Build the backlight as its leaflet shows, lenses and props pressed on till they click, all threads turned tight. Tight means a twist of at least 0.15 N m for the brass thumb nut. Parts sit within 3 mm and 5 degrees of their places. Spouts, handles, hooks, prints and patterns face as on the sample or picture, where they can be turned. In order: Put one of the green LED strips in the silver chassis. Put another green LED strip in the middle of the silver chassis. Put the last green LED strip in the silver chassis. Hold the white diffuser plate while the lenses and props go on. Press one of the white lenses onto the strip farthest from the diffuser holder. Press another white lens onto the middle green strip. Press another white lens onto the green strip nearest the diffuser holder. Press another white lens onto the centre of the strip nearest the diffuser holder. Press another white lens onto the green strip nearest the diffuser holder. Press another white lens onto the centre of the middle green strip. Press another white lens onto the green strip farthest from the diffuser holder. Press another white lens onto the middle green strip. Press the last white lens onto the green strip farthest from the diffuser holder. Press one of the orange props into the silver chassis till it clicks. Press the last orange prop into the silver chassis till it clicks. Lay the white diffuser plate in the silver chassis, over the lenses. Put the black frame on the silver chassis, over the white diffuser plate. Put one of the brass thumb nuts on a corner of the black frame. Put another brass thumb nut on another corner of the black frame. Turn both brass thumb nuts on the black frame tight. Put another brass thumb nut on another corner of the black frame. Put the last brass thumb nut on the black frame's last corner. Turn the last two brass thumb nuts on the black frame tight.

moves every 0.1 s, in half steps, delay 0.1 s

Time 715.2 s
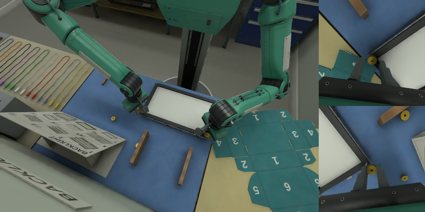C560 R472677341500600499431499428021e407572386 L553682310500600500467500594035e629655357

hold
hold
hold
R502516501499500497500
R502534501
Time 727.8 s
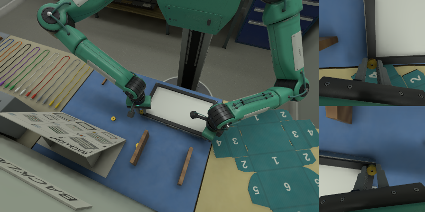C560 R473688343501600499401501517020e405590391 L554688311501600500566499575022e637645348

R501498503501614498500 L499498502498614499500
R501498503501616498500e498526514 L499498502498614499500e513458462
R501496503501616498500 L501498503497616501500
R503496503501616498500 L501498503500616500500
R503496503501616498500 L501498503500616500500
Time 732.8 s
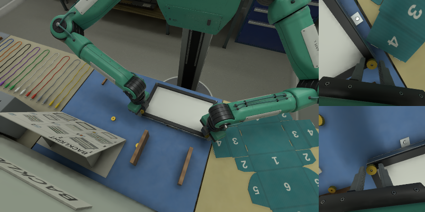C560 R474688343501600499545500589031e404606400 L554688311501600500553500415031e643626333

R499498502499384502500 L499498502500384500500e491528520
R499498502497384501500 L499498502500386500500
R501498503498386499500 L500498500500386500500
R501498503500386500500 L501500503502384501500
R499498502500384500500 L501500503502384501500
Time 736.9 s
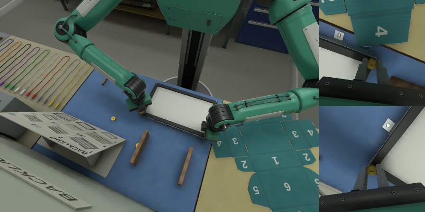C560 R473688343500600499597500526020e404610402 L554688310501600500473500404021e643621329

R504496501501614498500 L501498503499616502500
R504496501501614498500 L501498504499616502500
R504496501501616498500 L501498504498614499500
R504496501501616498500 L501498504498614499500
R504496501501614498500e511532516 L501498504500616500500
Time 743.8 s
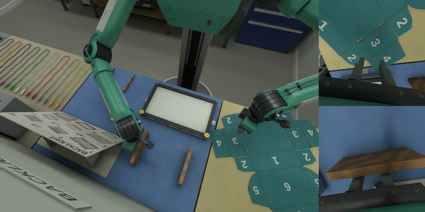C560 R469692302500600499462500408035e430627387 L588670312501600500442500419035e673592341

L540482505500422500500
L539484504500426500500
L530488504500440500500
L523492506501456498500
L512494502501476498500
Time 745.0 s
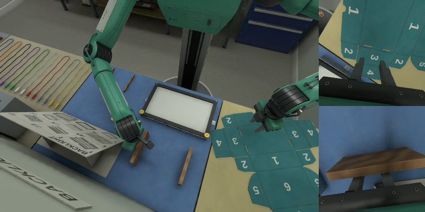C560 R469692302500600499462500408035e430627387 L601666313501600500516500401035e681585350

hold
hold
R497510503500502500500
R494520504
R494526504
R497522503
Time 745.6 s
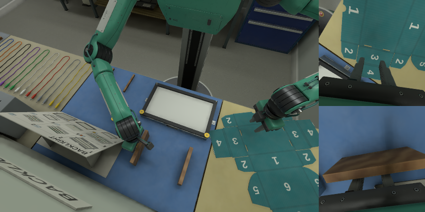C560 R468695303500600500461500408035e430628387 L600666313501600500515500401035e681585350

R499512502
R499502502
R499498502
R499498502500500500465
hold
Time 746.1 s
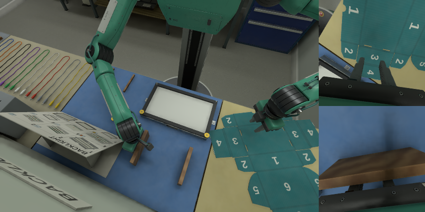C560 R468698303500600500461500408035e431629388 L600666313501600500515500401035e681585350

hold
hold
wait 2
R505484525
R510470547
R510464560
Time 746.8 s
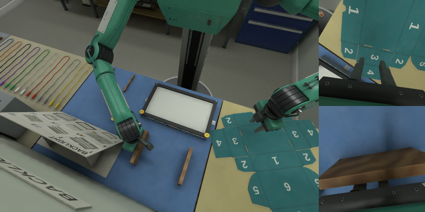C560 R468697304500600500461500408022e430629389 L600666313501600500515500401035e681585350

R511462563
R514460561
R514460559 L499498502
R520462549500494500500e479490514
R532466536500484500500
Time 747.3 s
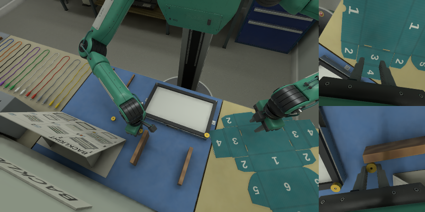C560 R472687319500600499461499408022e421629398 L600666313501600500515500401035e681585350

R563474533500464500500
R593484537502446501500
R615490540502434501500
R623490543501430498500
R624488545501428498500
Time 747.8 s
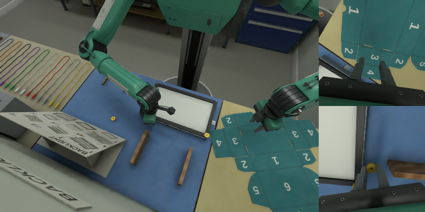C560 R491681329500600500497500400022e424628393 L600666313501600500515500401035e681585350

R622488546500428500500
R622488544500428500500
R624488545500426500500
R624488545500428500500
R624488545501428498500
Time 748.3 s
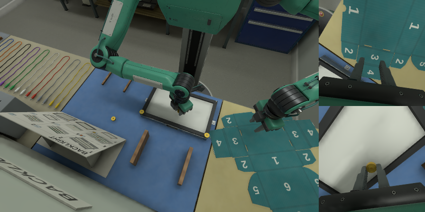C560 R524679340500600500559500419022e440628380 L600666313501600500515500401035e681585350

R624488545501428498500
R622488544501428498500
R620488544498430499500
R613490541498434499500
R592496534500446500500
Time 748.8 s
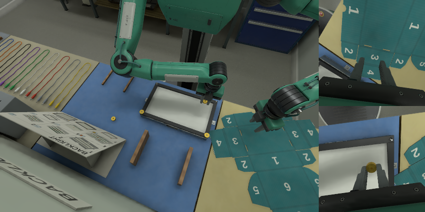C560 R557676351500600500596500473022e465624368 L600666313501600500515500401035e681585350

R565500526501462498500
R534500513501480498500
R511500506
hold
hold
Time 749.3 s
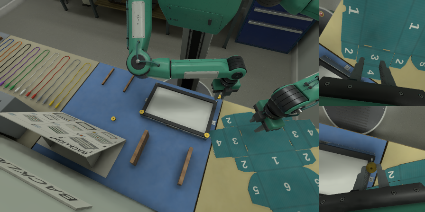C560 R572676356500600500600500503022e479622365 L600666313501600500515500401035e681585349

R499514502
R499532502
R499538502
R497532501
R499522502
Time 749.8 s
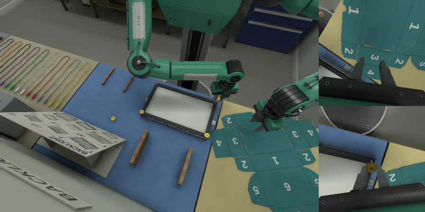C560 R572682356500600500600500502022e479624367 L600666313501600500515500401035e681585349

R499516502
R499514502
R499514504
hold
hold
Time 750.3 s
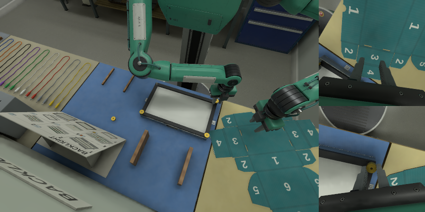C560 R572687356500600500600500502022e480626368 L600666313501600500515500401035e681585349

R499498502
hold
hold
hold
R499498502500500500513
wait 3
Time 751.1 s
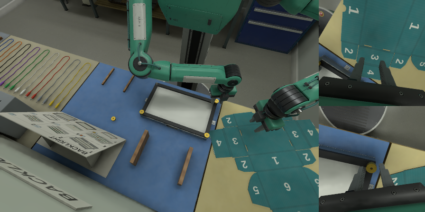C560 R572687356500600500600500502035e480626368 L600666313501600500515500401035e681585349

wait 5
R497482503
R494460504498498499500
R479456501498486499500 L497484503500496500500
R456466498500472500500 L494468506500488500500
R427482493502454501500 L485474512500470500500
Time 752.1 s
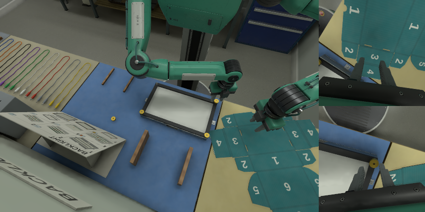C560 R569680356500600499600500509035e477623366 L600664313501600500518500402035e681585349

R403494489500440500500 L477496518500450500500
R386502488500430500500 L472512522500436500500
R382502488500426500500 L468516525500430500500
R384502489502426501500 L468516527500426500500
R384502487502426501500 L468516532500424500500
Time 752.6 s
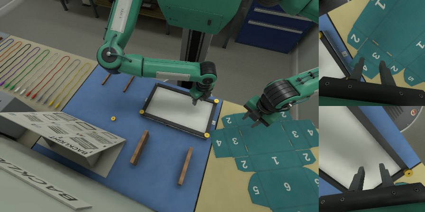C560 R542679352501600499578500562035e453613365 L594665318501600500563499422035e679588347

R382502487500424500500 L470516534500424500500
R382502488500424500500 L471516537502424501500
R382502488499426502500 L470516541502424501500
R384502487499426502500 L470516545500424500500e481526487
R384502487500424500500 L471516549500424500500
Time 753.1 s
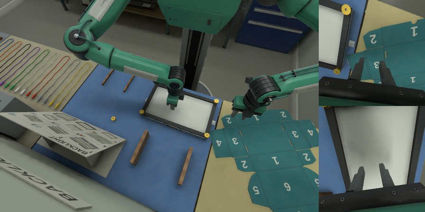C560 R512680349500600499522501598035e428600372 L586670327501600500598499481035e675596345

R382502487500424500500 L472516552500424500500
R382502488500424500500 L473518556500424500500
R384502489500424500500 L474516559500426500500
R384502487500426500500 L476516561502424501500
R384502487499426502500 L475516563502424501500
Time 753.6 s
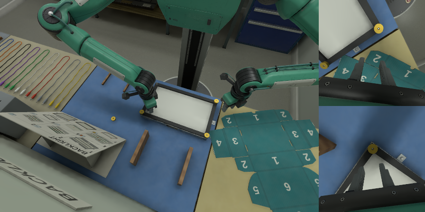C560 R481681345501600499455501589035e409588386 L579675341501600500588499547035e670605344

R382502487499424502500e457462549 L476516566501426498500
R382502487500424500500e464468545 L478516566500428500500
R384502487500424500500e465474548 L482520555500442500500
R385502490500424500500e470482545 L487524538500458500500
R396504489499432502500e477486537 L493518521500478500500
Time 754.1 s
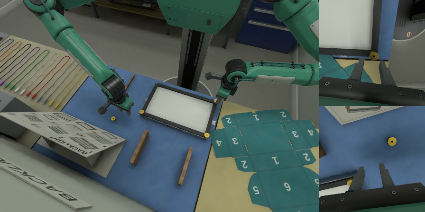C560 R450682341501600499409501541035e397579399 L573680356501600500546500589035e665619347

R415510491499444502500e485496527 L499508508500492500500
R446520493500462500500e494504511
R472532497500480500500
R490540499
R499540502
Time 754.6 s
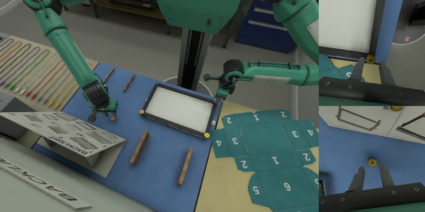C560 R434688339501600500400501506035e394579405 L573682358501600500540500592035e664622349

R501526503
R501510503
hold
hold
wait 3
R500498500 L500500500
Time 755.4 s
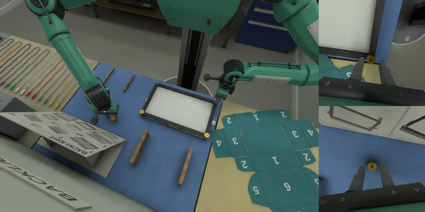C560 R434693339501600500400501506035e395582404 L573682358501600500540500591035e664622348

hold
hold
hold
R501510504500498500500
R502520507
R501524504499498502500
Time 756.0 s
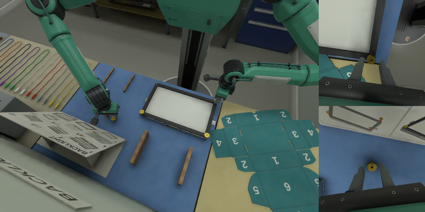C560 R434694339501600500400501505035e395582403 L573682357501600500540500591035e664622348

R501520503
R501512503
R499504502
hold
R499498502500500500465
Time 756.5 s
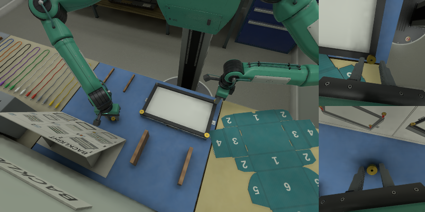C560 R434698339500600499400500504035e396585402 L573682357501600500540500591035e664622348

hold
hold
hold
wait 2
R508476507500496500500
R520456517500488500500
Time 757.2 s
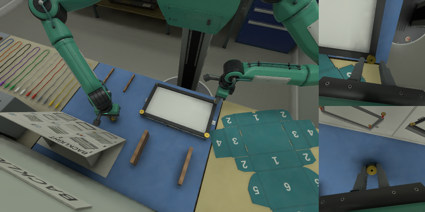C560 R434698339500600500400500504022e396585402 L573682357501600500540500591035e664622348

R546454540500468500500
R571466566500450500500
R591470581500436500500e499476497
R600470588500430500500
R603468589502426501500
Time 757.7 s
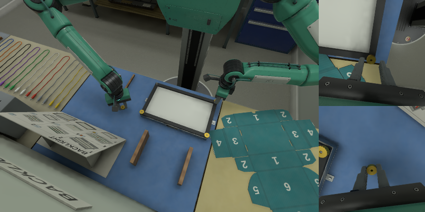C560 R450688353500600499406499465022e394579405 L573682357501600500540500592035e664622348

R603468591503426499500
R603468591501428498500
R603468591500428500500e533492445
R601468590502428501500e548494430
R595470584502432501500e556500426
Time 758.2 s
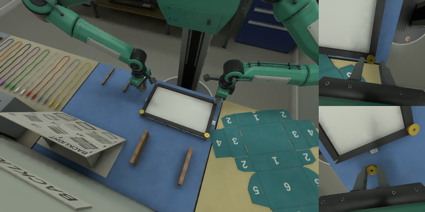C560 R477680377500600499449499414022e399576396 L573682357501600500540500591035e664622348

R578480570500446500500
R556490552501460498500 L501500503
R530496529501478498500
hold
hold
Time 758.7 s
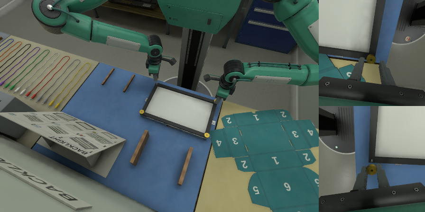C560 R493676390500600500484500401022e411578382 L573682357501600500540499591035e664621349

hold
L499498502
R500502500
R502518501
R501536503
R501540503
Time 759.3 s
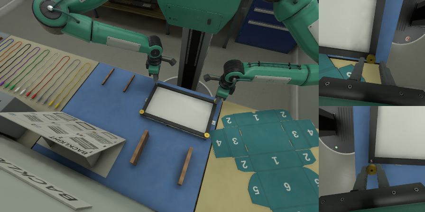C560 R493678390500600499484499401022e411579381 L573682357501600500540500591035e664621349

R499534502
R499524504
R499518502
R499514502
R499514502
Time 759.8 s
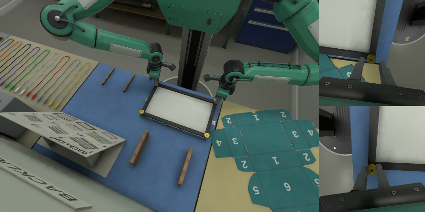C560 R493686390500600499484500401022e412586381 L573682357501600500540500591035e664621349

R499508502
hold
hold
L497510501
L498522499
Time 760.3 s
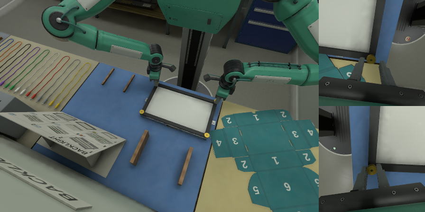C560 R493687390500600500484500401022e413587381 L573682357501600500540500591035e664621349

L498526499
L500522500
L499512502
hold
hold
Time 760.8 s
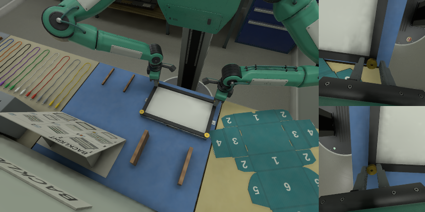C560 R493687390500600500484500401022e413587381 L573688357501600500540499591035e664623350

L499498502498500499465
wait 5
L499500502
hold
hold
R499504502500546500500 L499500502500546500500e496488482
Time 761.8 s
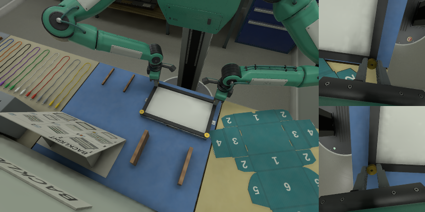C560 R493687390500600500484500401022e413587381 L573688357501600500540500591020e664623350

R499504502500592500500 L499500502500592500500
R499504502500614500500 L499500502500614500500
R500504500500616500500 L499500502500616500500
R500504500500618500500 L501500503500616500500e491476470
R500504500498618499500 L501500503500616500500
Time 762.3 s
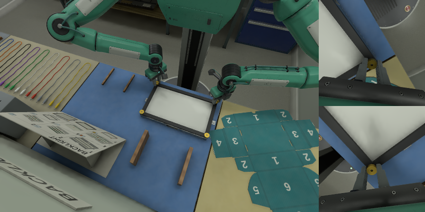C560 R493687390500600500416500446022e407599392 L573688357501600500595499531020e663619345

R500504500498616499500 L501500503500616500500
R500504500500616500500 L501500503500614500500
R500502500500616500500 L501500503500614500500e487476475
R500502500498618499500 L501500503500616500500
R500502500498618499500 L501500503500616500500
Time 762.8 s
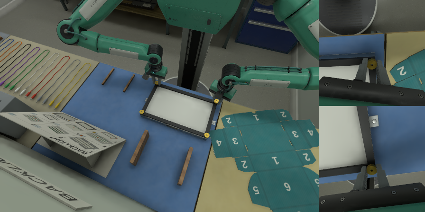C560 R493687390500600500411500546022e404613406 L573688357501600500574499433020e660613338

R500502500498616499500 L501500503500616500500
R500502500500616500500e506544544 L501500503500616500500e487476475
R500502500500618500500 L501500503500616500500
R500502500498618499500 L501500503500616500500
R500502500498616499500 L501500503500614500500
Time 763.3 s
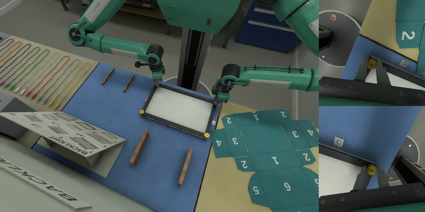C560 R493688390500600500496500600022e405625419 L573688357501600500479500402020e657607332

R500502500500616500500 L501500503500614500500e483474473
R500502500500618500500 L501500503500616500500
R502502501498618499500 L501500503500616500500
R502502501498616499500 L501500503500616500500
R502502501500616500500e525538544 L503500503500616500500e475468473
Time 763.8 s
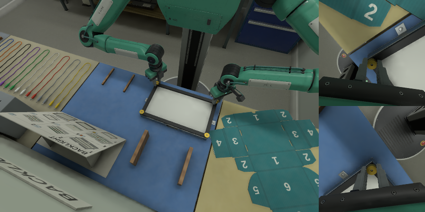C560 R493688390500600499584500554022e410637431 L573688357501600500405501469020e653601326

R502502501500616500500 L503500503500616500500
R502502501500618500500e525530533 L503500503500614500500
R502502501498618499500e515518524 L503500503500614500500e484482484
R502502501498616499500e505506510 L503500503500616500500e495496496
R502502501500616500500e501502503 L503500503500616500500e500500500
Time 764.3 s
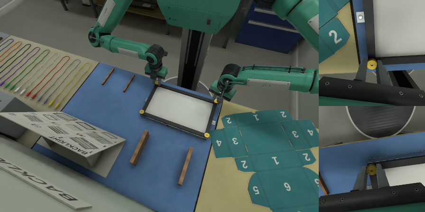C560 R493688390500600499589500454022e416645441 L572688357501600499425501567020e647594319

R502502501501618498500e500502500 L503500503501616498500e500500500
R502502501501618498500e498500499 L503500503501616498500
R502502501500616500500e511512512 L503500503500616500500
R502502501500608500500 L504500501501608498500
R502502501498570499500 L504500501501568498500
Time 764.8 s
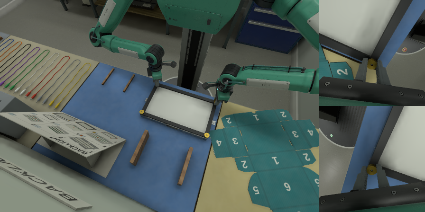C560 R492688390500600500505500400022e417646442 L572688357500600499521500598020e644591317

R502500501498528499500 L504500501501526498500
R502500501500506500500
hold
hold
L502498501500500500500
hold
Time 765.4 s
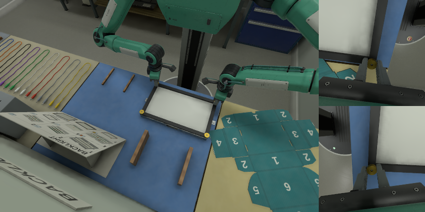C560 R492688390500600499484499401022e420649446 L572688357501600500541500591020e641588315

hold
hold
R502500501500500500510 L502498501500498500511
hold
R502500501
hold
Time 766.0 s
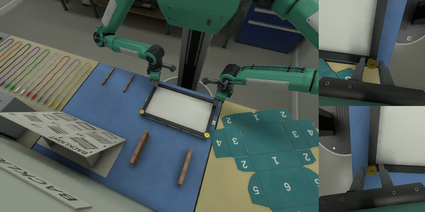C560 R493688390500600500484500401032e420649446 L573688357501600500541500591031e641588315

R499500502500498500500 L497500501500496500500
R499500502500462500500 L499500504500462500500
R499500502500418500500 L501500504500418500500
R499498502500392500500 L503500503500392500500
R501498503500386500500 L502498501500384500500
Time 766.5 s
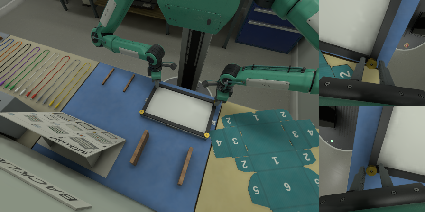C560 R493688390500600500512500401032e417647442 L573688357501600500513500599031e644591317

R501498503500384500500e464454448 L499498502500384500500
R499500502500384500500 L499498502498384499500
R497500501500386500500 L499500502498386499500
R499500502500386500500 L499500502500386500500
R501498503500386500500e478456451 L499500502500386500500e517524520
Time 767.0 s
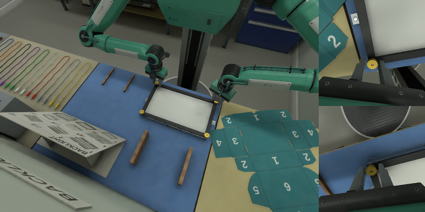C560 R493688390500600499592500460032e409636430 L573688357501600500421501561031e652600325

R501498503500384500500 L499498502500384500500
R499498502500384500500 L499498502500384500500
R499498502500384500500 L499498502500384500500
R499498502500386500500e488452452 L499500502498386499500
R499498502502386501500 L499500502501386498500
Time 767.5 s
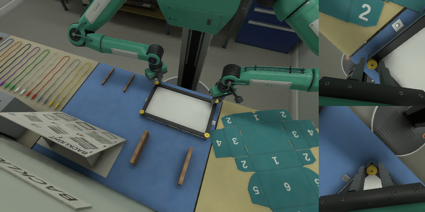C560 R493688390500600499580501560032e405625418 L573688357501600500408501462031e657606331

R499498502502386501500 L499498502500384500500e509518518
R499500502500384500500 L499498502500384500500
R499500502500384500500 L499498502500384500500
R499498502500386500500e505446447 L501500503500384500500
R502498501500386500500 L501500503500386500500
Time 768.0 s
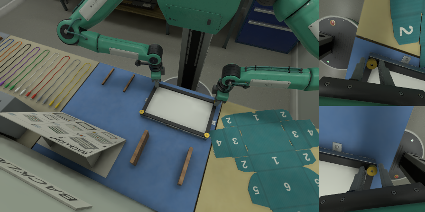C560 R493688390500600499488501599032e404612405 L573688357501600500487500401031e660612337

R499498502502386501500 L499500502501386498500
R499498502502384501500 L497498501501384498500e504520518
R499498502500384500500 L499498502500384500500
R499500502500386500500e516454459 L499498502498384499500
R499500502500386500500e508482484 L501500503498386499500
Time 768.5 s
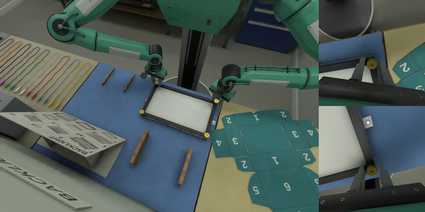C560 R493688390500600499408501539032e407598391 L573688357501600500579499439031e662618343

R499498502502386501500e503490492 L499498502500386500500
R499498502500384500500e500498500 L497498503500384500500
R499498502500384500500e499502504 L499498502500384500500
R501500503500384500500e501500498 L499500502500384500500
R501500503500386500500 L499498502500386500500
